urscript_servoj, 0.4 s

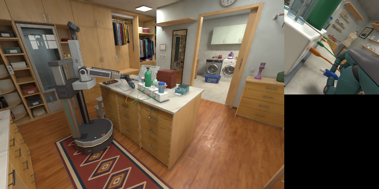R joints -13 76 109 -65 -75 102, 693 -41 913, 20 -38 -90, 30 -85 43, 0, tips 18 36 104, 22 59 104, 7 33 70, -8 28 63, -17 31 55. Torso joints 688. Base. Camera 686 -1610 1475, 7 92 -39, 100 -9 -3
servoj([-0.2183, 1.3189, 0.109, -1.1279, -1.3025, 1.7836])
rq_move(255)
set_thumb([0.018, 0.036, 0.104])
set_index([0.022, 0.059, 0.104])
set_middle([0.007, 0.033, 0.070])
set_ring([-0.008, 0.028, 0.063])
set_little([-0.017, 0.031, 0.055])
set_torso([0.688])
set_base([0.000, 0.000, 0.0000])

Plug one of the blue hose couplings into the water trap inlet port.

servoj([-0.2295, 1.3217, 0.131, -1.1326, -1.3284, 1.8612])
set_thumb([0.020, 0.047, 0.097])
set_index([0.021, 0.047, 0.096])
set_middle([0.007, 0.033, 0.069])
set_ring([-0.008, 0.029, 0.062])
set_little([-0.016, 0.031, 0.057])
